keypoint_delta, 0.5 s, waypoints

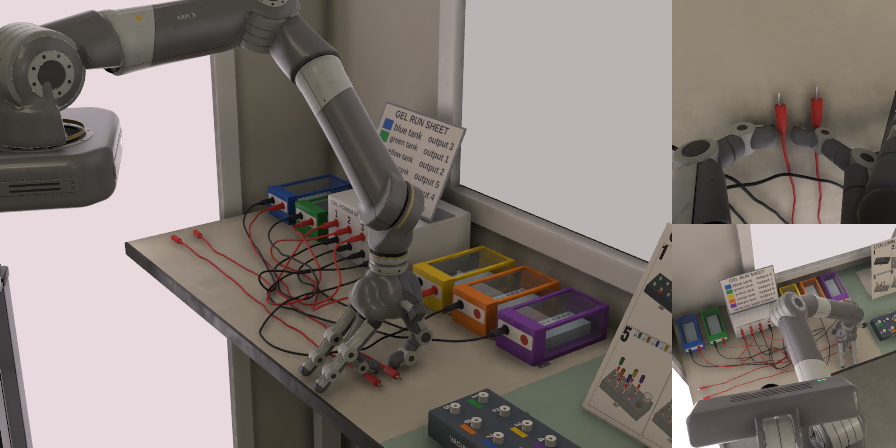R 65 806 1423, -4 100 -2, -91 -4 -41, 14, tips 0 -20 157, 30 124 157, 0 17 160, -30 122 160. Base. Camera 1590, -1 36 93, 100 1 0

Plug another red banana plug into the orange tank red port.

R499501500488499494513500506t500507501i500499500m500491500r500504496 B500500500
